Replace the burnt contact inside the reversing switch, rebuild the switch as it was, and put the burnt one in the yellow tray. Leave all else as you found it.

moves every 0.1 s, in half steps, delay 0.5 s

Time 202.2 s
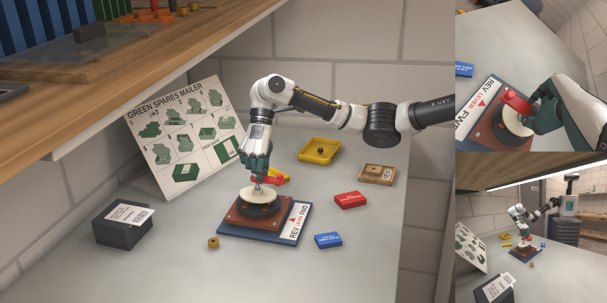C526 R512651524500600498465498407012t515527624i515564626m507545562r490543556l478542551e592624531

R504512497499500502500
R503506499494500504500
R504504502488500505500
hold
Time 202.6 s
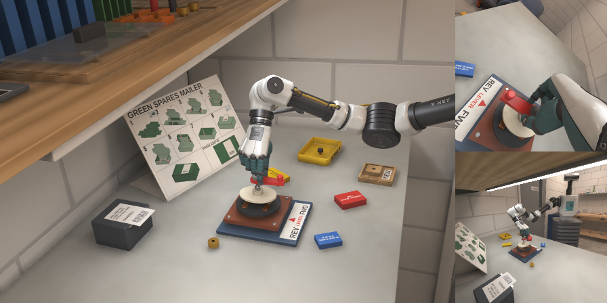C526 R512653524501600498465499406012t515527624i515564626m507545562r490543556l478542551e592624531

R504500502
R503502499
R502506496
R503508495505500498500t501523493
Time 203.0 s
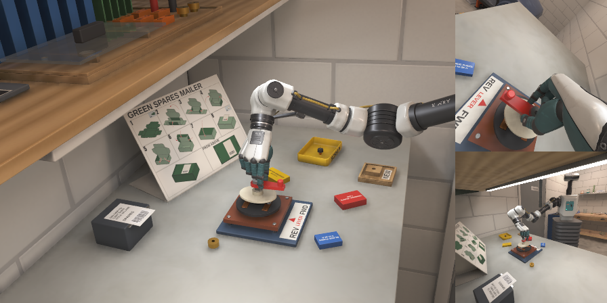C526 R512656524499600494465494406012t516527624i515564626m507545562r490543556l478542551e594625532

R501506494511500497500
R503502495509500496500
hold
hold
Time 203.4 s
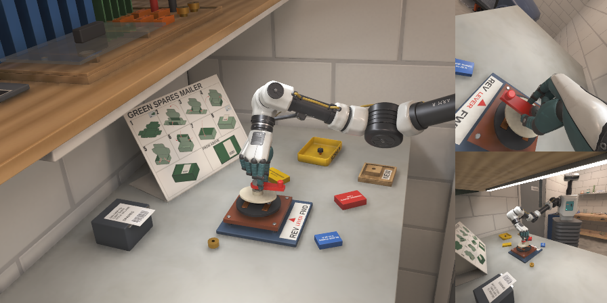C526 R512658524498600493465493407012t516527624i515564626m507545562r490543556l478542551e594625532

hold
hold
hold
hold
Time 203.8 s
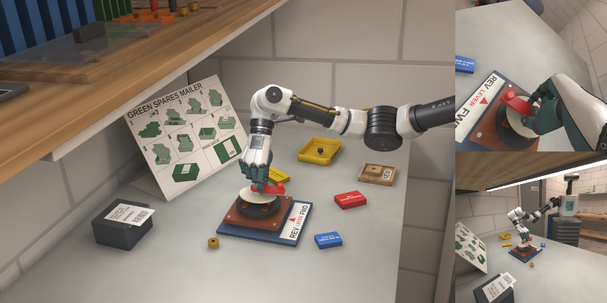C526 R512659524501600498465498406012t515527624i515563626m507545562r490543556l478542551e593626530

hold
Rt501512497i502488496
Rt500501500i500499500
Rt500498500i500502500
Rt500496500i500504500
Rt500491499i500511499m500500502r500499502l500499501
Rt500489499i500513499m500498507r500496503l501498505
Rt500494500i500509500m500499508r500499505l500499503
Ri500503500m499499507r500499503l501499505
Rt501501500m499500505r500501505l500499504
hold
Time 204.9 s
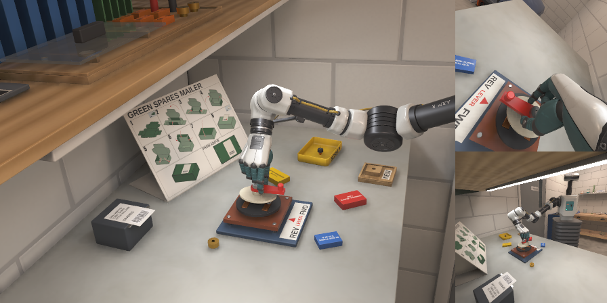C526 R512659524501600498465498406018t514523625i515567626m507545562r490543556l478542551e593626530

Rl500499502
Rm500500501r500500502
R504486497l501500501
R504470497r500499501
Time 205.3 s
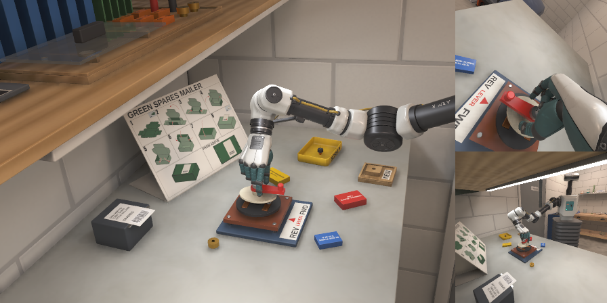C526 R512659524501600498465498406030t515515624i515578625m506543572r490541562l478540557e593626530

R503458499r500499501
R503452499
R503460499
R503476499
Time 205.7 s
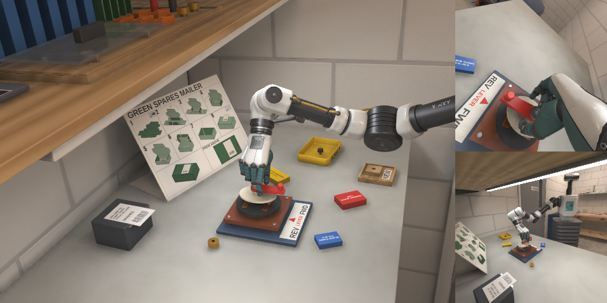C526 R512658524501600498465498406029t515516624i515578625m506543574r490541565l478539559e593626530

hold
hold
R504496497
hold
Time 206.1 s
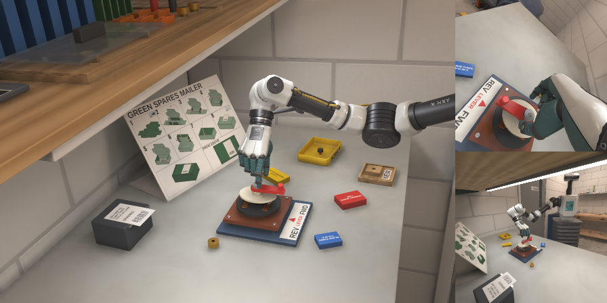C526 R512650524500600498465498406029t515516624i515578625m506543574r490540566l479539559e592623531

hold
Ri500501501m500500501
Rt500494502i502508502m500501512
Rt500483501i503516501m499514534
Rt500477499i506523498m499537545
Rt500479497i506519497m501557535
Ri505511498m501544515
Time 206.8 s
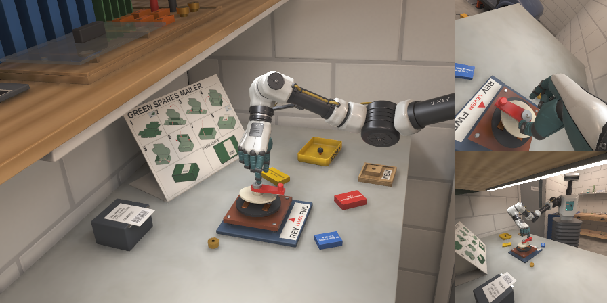C526 R512650524501600498465498406030t515516624i515579626m506543575r490540566l479539559e592623531

Rm501527502
hold
hold
hold
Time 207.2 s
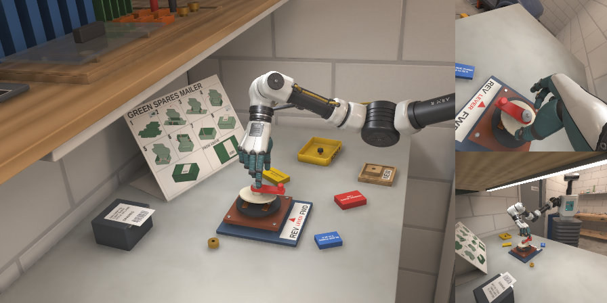C526 R512650524501600498465498406091t515491624i522604625m505589626r490540566l479539559e592623531

hold
hold
R492494489502508501500t500511502i500495501m500494500
R477492479502520501500t500518502i500488501m500488500
